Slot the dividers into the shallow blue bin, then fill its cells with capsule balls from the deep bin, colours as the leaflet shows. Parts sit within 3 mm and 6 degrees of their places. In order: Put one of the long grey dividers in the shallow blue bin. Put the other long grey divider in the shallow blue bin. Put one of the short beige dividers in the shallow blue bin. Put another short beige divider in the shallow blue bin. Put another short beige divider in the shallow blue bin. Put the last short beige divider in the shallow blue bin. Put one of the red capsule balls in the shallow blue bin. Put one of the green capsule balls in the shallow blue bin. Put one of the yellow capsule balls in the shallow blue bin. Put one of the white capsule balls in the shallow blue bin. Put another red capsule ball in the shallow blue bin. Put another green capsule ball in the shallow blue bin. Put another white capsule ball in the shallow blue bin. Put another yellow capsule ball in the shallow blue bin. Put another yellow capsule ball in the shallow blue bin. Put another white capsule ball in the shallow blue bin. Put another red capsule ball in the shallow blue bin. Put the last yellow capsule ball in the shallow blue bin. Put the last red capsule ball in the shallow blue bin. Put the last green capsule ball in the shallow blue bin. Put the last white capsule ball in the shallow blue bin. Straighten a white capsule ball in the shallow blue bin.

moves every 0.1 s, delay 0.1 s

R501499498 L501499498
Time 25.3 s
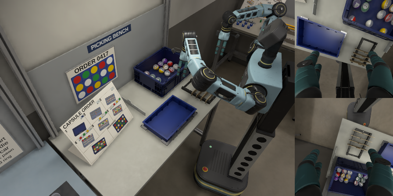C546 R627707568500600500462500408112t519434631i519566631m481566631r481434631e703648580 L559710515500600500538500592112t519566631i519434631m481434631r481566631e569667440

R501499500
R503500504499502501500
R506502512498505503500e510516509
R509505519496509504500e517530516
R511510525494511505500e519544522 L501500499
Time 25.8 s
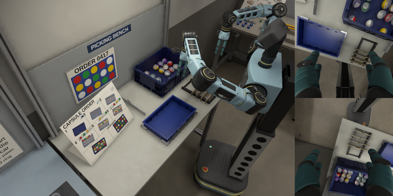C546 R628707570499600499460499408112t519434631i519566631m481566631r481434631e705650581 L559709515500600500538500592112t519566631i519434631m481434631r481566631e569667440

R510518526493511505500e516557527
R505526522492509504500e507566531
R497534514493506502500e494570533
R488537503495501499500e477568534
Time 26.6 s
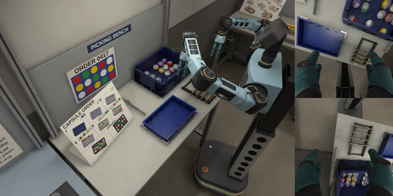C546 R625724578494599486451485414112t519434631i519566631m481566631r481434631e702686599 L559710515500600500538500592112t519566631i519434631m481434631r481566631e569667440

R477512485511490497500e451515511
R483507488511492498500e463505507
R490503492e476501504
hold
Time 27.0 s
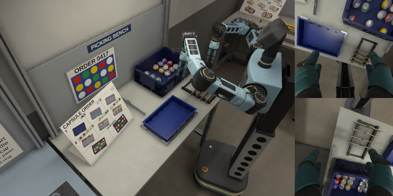C546 R617729574499600496460497408112t519434631i519566631m481566631r481434631e686693603 L558710515500600500538500592112t519566631i519434631m481434631r481566631e569667440

hold
hold
R501500498500500500500
hold
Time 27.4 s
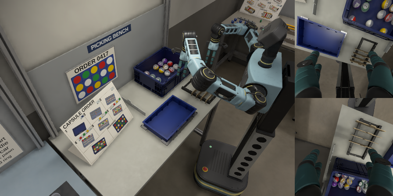C546 R616730573500600500462500408112t519434631i519566631m481566631r481434631e684693604 L559710515500600500538500592112t519566631i519434631m481434631r481566631e569667440

hold
B501504496
B502512488
R500499498 B505523478
B507534468
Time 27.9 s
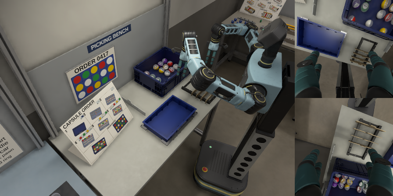C546 R617730573500600499460499408112t519434631i519566631m481566631r481434631e684693602 L559709516500600500540500592112t519566631i519434631m481434631r481566631e567667440

B509543459
B511551452
B514558445
B515563440
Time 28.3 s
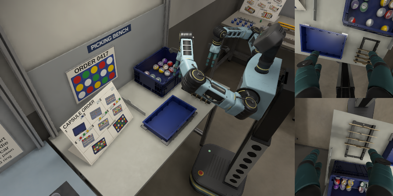C546 R617730563500600500450500413112t519434631i519566631m481566631r481434631e688693585 L553709513500600500550500587112t519566631i519434631m481434631r481566631e553667437

B516566437
B516567435
B517567435
B516566437
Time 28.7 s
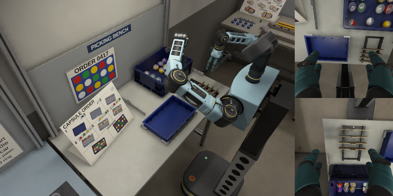C546 R617730549500600500435500424112t519434631i519566631m481566631r481434631e691693558 L545710512500600500565500576112t519566631i519434631m481434631r481566631e532667437

B515562441
B513557446
B511550452
B509542460
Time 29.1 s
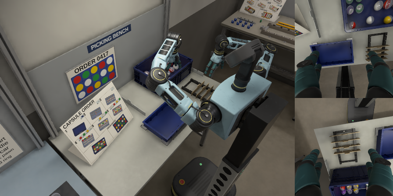C546 R614730536500600500423500436112t519434631i519566631m481566631r481434631e689693532 L536710511500600500577500564112t519566631i519434631m481434631r481566631e511667441

B507532469
B505522479
B502512489
hold
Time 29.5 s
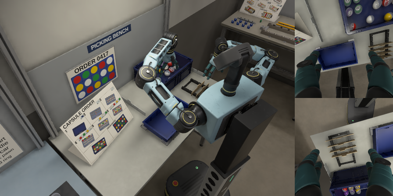C546 R611730529500600500417500444112t519434631i519566631m481566631r481434631e686693518 L532710512501600500583500556112t519566631i519434631m481434631r481566631e500667444

hold
hold
hold
hold
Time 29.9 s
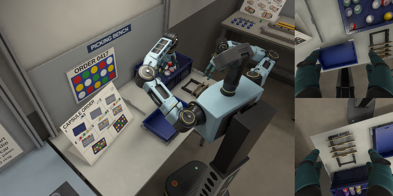C546 R612730529500600500417499444112t519434631i519566631m481566631r481434631e685693517 L533709512500600500583500556112t519566631i519434631m481434631r481566631e499667444

hold
hold
hold
L499501498t500499500i500501500m500501500r500499500
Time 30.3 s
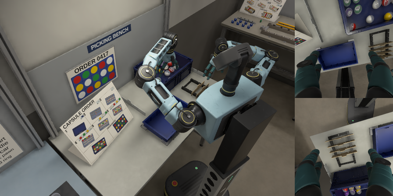C546 R612730529500600500417500444112t519434631i519566631m481566631r481434631e685693517 L532710512500600500583500556112t519566631i519434631m481434631r481566631e499667444

L491507498500499500500t500488500i500512500m500512500r500488500
L483515497500498500500
L476520497500497500500t500489500i500511500m500511500r500489500
L474523497500497500500t500489500i500511500m500511500r500489500
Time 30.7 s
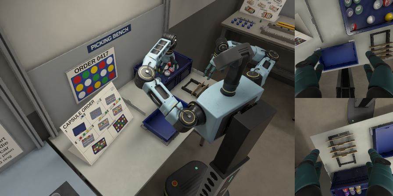C546 R612730529500600500417500444112t519434631i519566631m481566631r481434631e685693517 L530711512500600500583500556098t519557631i519442632m481442632r481558632e498668443

L473523497500497500500t500489500i500511500m500511500r500489500
L474524497500497500500t500489500i500511500m500511500r500489500
L474523497500497500500t500489500i500511500m500511500r500489500
L474524497501497500500t500489500i500511500m500511500r500489500
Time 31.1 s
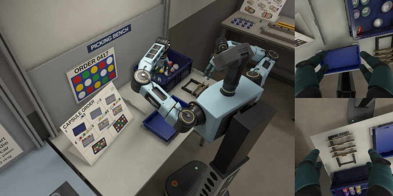C546 R612730529500600500417500444112t519434631i519566631m481566631r481434631e685693517 L522719512500600499581500559073t519544631i519454631m481454631r481546631e494672441

L474524497501497500500t500489500i500511500m500511500r500489500
L473524497500497501500t500488500i500511500m500511500r500489500
L473523497500497501500t500488500i500512500m500512500r500488500
L473523497500497501500t500487500i500512500m500512500r500488500
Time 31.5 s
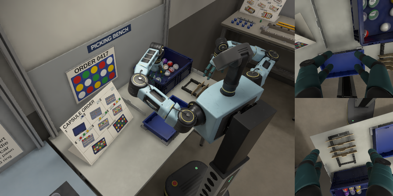C546 R612730529500600500417500444112t519434631i519566631m481566631r481434631e685693517 L513727511501600500579500562048t519530632i519467632m481467632r481534632e490676438

L474524497500497500500t500488499i500513499m500513499r500487499
L474524497501497500500t500494499i500512499m500512499r500488499
L473524497501497500500t500496500i500506500m500506500r500494500
L473524497501497500500i500505500m500505500r500495500
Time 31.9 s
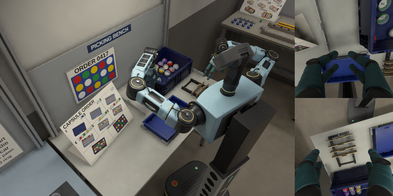C546 R612730529500600500417500444112t519434631i519566631m481566631r481434631e685693517 L505735511500600500576500564020t519516631i519480631m481480631r481520631e487680436

L474523497500497500500t500492497i500511496m500511496r500489496
L474523497500496500500t500499499i500502499m500502499r500498499
L474523498t500501500i500500501m500500501r500500501
L474524497500497501500i500497502m500497502r500503502
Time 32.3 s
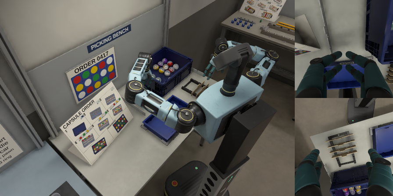C546 R612730529500600500417500444112t519434631i519566631m481566631r481434631e685693517 L496742511501600500574500567006t519511629i519489629m481489629r481511629e486683435

L474524497500497501500i500498501m500498501r500502501
L474524497500496501500
L474524497
L474523497501497500500
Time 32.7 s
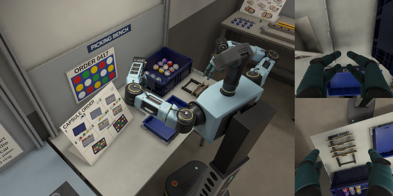C546 R612730529500600500417500444112t519434631i519566631m481566631r481434631e685693517 L488750510500600499572500570012t519514631i519486631m481486631r481514631e485687434

L474523497501497500500
L474523497501497500500
L474524498501497501500
L474524498500497501500
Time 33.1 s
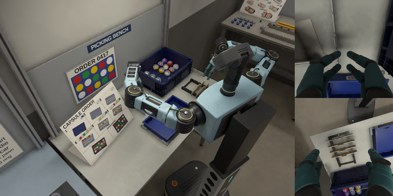C546 R612730529500600500417500444112t519434631i519566631m481566631r481434631e685693517 L479758510501600500569500572012t519514631i519486631m481486631r481514631e485691434

L474524498500497501500
L475522497500497501500
L482516497
hold
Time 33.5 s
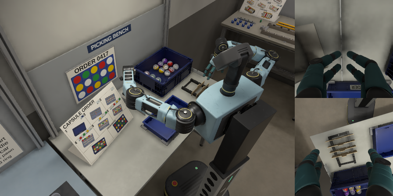C546 R612730529500600500417500444112t519434631i519566631m481566631r481434631e685693517 L471766510500600499567500575012t519514631i519486631m481486631r481514631e486696436

hold
hold
hold
hold
hold
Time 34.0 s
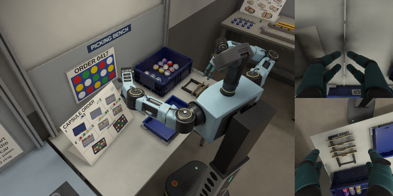C546 R612730529500600500417500444112t519434631i519566631m481566631r481434631e685693517 L468768509500600500566500575012t519514631i519486631m481486631r481514631e486697436

hold
L501499498
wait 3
L501504499500499499500
L502510500
